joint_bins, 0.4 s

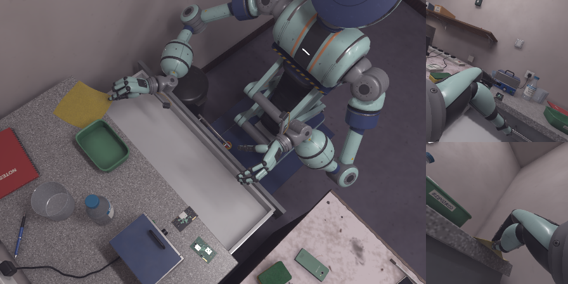R joints 34 46 -47 96 -56 -60 100, 688 -370 266, 86 -37 -34, 32 -12 94, 0, tips 13 39 125, 18 50 125, 6 43 69, -10 40 61. L joints 25 29 -29 140 -7 -78 101, 537 127 359, 70 -58 -43, -71 -65 -28, 96, tips 15 12 123, 21 -106 124, 4 -106 125, -13 -107 122. Torso joints 218. Camera 945 279 1438, -33 -22 -92, -73 67 10

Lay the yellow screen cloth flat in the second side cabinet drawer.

122 139 132 185 186 103 76 0 128 128 128 128 128 128 128 128 124 128 129 125 128 128 128 128 128 128 128 255 128 128 128 128 128 128 128 128 128 128 128 128 128
